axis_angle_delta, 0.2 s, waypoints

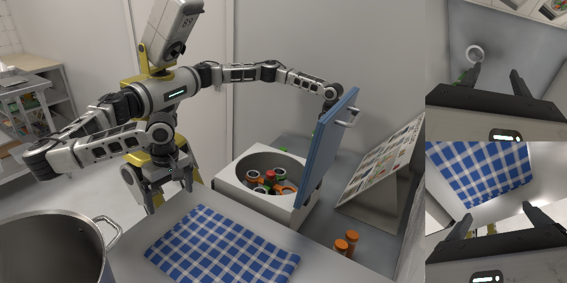R 390 -311 217, 0 0 -100, -17 -98 0, 110. L 570 420 114, 11 -1 -99, -1 -100 1, 64. Base. Camera 837 -663 714, -55 66 -51, 78 63 -3

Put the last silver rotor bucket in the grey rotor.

right position: 0.0 0.0 0.0
left position: 0.9 4.2 -1.4; rotation: 0.06 -0.27 0.96 14.6
base: 0.0 0.0 0.0
